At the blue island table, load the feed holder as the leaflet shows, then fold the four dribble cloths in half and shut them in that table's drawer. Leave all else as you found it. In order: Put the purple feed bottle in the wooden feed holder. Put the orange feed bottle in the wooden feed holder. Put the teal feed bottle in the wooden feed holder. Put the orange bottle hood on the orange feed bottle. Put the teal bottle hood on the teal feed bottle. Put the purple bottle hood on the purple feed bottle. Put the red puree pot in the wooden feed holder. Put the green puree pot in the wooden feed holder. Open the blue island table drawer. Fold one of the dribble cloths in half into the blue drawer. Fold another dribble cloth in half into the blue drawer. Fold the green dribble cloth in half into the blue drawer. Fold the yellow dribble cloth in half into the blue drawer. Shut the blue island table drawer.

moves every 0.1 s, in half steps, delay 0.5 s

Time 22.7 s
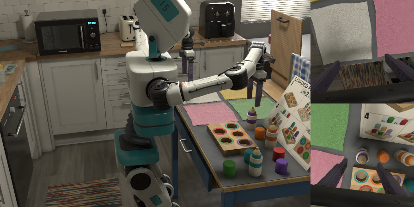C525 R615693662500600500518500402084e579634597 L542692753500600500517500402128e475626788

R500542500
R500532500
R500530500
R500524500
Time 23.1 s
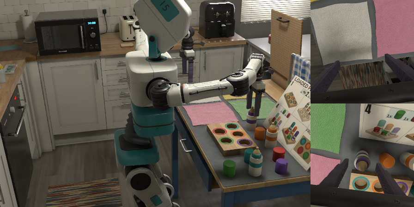C525 R615707662500600500518500402078e580640596 L542692753500600500517500402128e475626788

hold
hold
R500500500500500500494
hold
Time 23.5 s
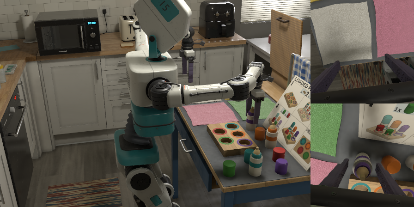C525 R615715662500600500518500402078e581645595 L542692753500600500517500402128e475626788

hold
R498500501500500500494
hold
R500500500500500500494
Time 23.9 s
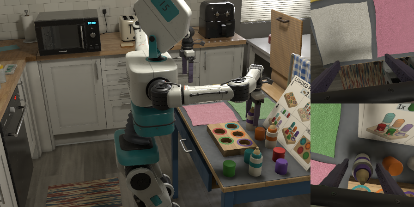C525 R615718662500600500518500402078e581647595 L542692753500600500517500402128e475626788

hold
R500500500500500500494
hold
R500500500500500500494
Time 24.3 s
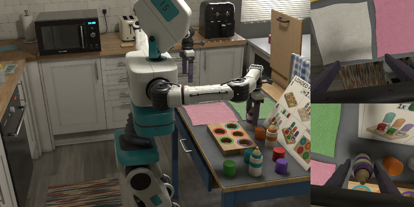C525 R615718662500600500518500402066e581647595 L542692753500600500517500402128e475626788

hold
R500500500500500500494
hold
hold
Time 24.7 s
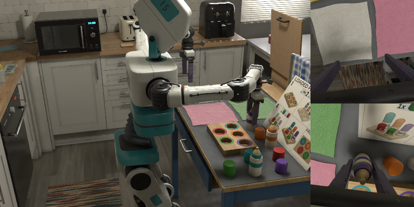C525 R615718662500600500518500402054e581647595 L542692753500600500517500402128e475626788

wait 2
R500478500
R500458500
R501450502
R499450496
R494448483
R486452465
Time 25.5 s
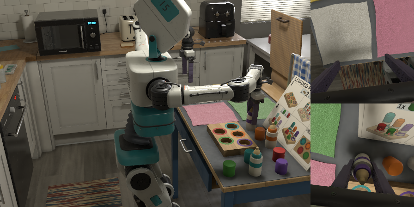C525 R615718662500600500518500402049e581647595 L542692753500600500517500402128e475626788

R478470446e491478442
R473490437e487486428
R474498433501500502500
R474500433
